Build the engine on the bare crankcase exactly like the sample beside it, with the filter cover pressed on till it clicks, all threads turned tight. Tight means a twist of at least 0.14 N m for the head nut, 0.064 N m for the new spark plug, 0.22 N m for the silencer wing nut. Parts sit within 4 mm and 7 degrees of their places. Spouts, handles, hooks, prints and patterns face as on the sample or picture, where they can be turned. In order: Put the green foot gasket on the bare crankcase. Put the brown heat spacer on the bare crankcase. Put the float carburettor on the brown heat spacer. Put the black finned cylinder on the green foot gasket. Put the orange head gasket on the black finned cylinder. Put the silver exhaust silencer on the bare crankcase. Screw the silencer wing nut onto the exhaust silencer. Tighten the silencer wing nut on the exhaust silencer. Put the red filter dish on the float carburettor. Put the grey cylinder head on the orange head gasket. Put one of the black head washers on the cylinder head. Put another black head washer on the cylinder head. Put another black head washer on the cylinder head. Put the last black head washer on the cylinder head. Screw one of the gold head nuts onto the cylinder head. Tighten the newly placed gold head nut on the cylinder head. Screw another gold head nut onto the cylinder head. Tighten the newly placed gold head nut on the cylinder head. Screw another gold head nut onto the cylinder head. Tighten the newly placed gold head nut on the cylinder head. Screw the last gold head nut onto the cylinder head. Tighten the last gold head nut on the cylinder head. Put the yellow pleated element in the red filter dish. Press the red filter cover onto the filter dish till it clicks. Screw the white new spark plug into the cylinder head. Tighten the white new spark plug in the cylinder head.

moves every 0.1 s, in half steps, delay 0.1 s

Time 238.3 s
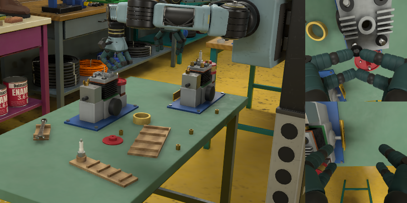C519 R519612749500600501411500545075t519455631i519546631m481546631r481455631e590555778 L468622692500600500420500560007t519512608i519488608m481494608r481506608e494556620

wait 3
L502498496
hold
L502498496
hold
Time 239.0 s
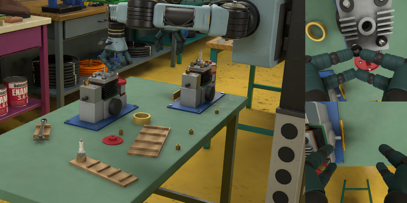C519 R519612749500600501411500545075t519455631i519546631m481546631r481455631e590555778 L468622692500600500420500560007t519512608i519488608m481494608r481506608e494556620

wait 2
L503502498
L505506496e499498506
L505510496
L503510498
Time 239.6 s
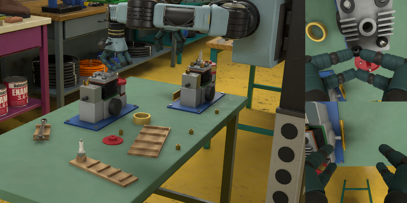C519 R519612749500600501411500545075t519455631i519546631m481546631r481455631e590555778 L468622691500600500420500560007t519512608i519488608m481494608r481506608e494556619

L503512500
L503510500
hold
L502502499
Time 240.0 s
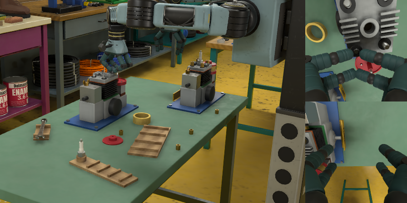C519 R519612749500600501411500545075t519455631i519546631m481546631r481455631e590555778 L468624691500600500420500560007t519512608i519488608m481494608r481506608e494556620

hold
hold
L502502499
L502504499
L502508499
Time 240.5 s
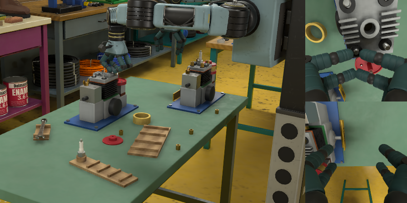C519 R519612749500600501411500545075t519455631i519546631m481546631r481455631e590555778 L468625691500600500420500560007t519512608i519488608m481494608r481506608e494557620

L503508498
hold
hold
hold
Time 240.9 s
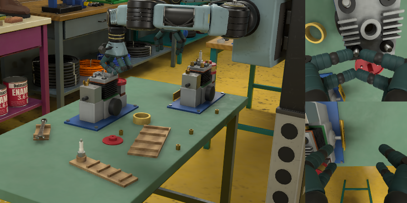C519 R519612749500600501411500545075t519455631i519546631m481546631r481455631e590555778 L468626691500600500420500560007t519512608i519488608m481494608r481506608e494557620

Lr500498499
Lt500499500i500501500m500501500r500499500
Lt500501500i500499500m500499500r500501500
Lt500504500i500496500m500497500r500503500
Lt500506500i500494500m500495500r500505500
Lm500490500r500510500
hold
Lr500507500
